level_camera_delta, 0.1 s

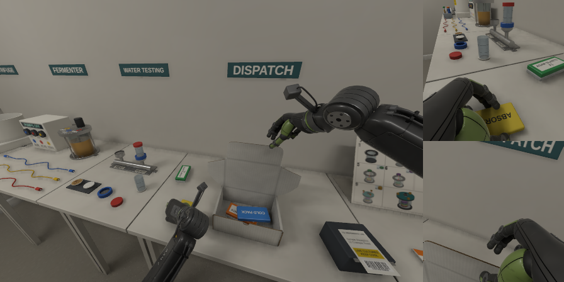R 202 211 437, -38 88 30, 27 -20 94, 35, tips 15 22 125, 24 72 125, 6 72 125, -10 40 67, -21 39 59. L -118 524 431, 12 79 60, 94 10 -32, 44, tips 17 -16 124, 23 -70 125, 6 -81 126, -10 -40 62, -21 -40 56. Base. Camera 1341, 0 44 90, 100 0 0

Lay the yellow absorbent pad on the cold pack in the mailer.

R500499500500500500499t500500500i500500501m500500501r501500500l500500500 L498477497500500500484t498487499i500501500m500513498r500500497l500500498
